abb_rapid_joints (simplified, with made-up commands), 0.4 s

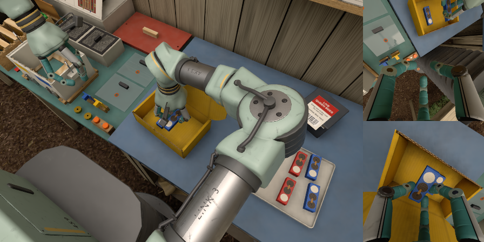R joints 99 12 -109 96 -107 86 153, 474 -4 897, 0 0 -100, 12 99 -1, 27, tips 0 -27 147, 14 12 144, -15 12 144. L joints 99 68 -83 122 -93 99 -61, 377 242 1040, -4 -42 -91, 8 -90 42, 34, tips 0 25 147, 21 -12 147, -22 -13 147. Torso joints 343. Base. Camera 208 -245 1524, 37 29 -88, 54 -84 -5
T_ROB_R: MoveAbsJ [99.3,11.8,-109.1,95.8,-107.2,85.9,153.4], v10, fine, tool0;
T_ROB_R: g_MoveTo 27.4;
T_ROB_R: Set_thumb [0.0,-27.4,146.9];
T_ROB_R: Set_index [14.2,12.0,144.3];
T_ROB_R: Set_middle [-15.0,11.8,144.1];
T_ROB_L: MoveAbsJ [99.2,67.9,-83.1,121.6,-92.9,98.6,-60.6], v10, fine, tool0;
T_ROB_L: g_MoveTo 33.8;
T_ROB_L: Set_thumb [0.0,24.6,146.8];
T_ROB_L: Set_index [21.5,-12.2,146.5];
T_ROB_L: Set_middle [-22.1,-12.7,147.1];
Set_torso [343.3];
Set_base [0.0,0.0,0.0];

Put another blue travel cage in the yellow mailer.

T_ROB_R: MoveAbsJ [99.0,11.4,-109.0,95.3,-107.5,85.6,153.5], v10, fine, tool0;
T_ROB_R: g_MoveTo 12.8;
T_ROB_R: Set_thumb [0.0,-16.8,143.6];
T_ROB_R: Set_index [10.3,6.3,141.7];
T_ROB_R: Set_middle [-11.3,6.3,141.6];
T_ROB_L: g_MoveTo 34.4;
T_ROB_L: Set_thumb [0.0,24.8,146.9];
T_ROB_L: Set_index [22.3,-12.5,146.9];
T_ROB_L: Set_middle [-22.5,-12.7,146.6];
Set_base [0.0,-0.1,0.0];
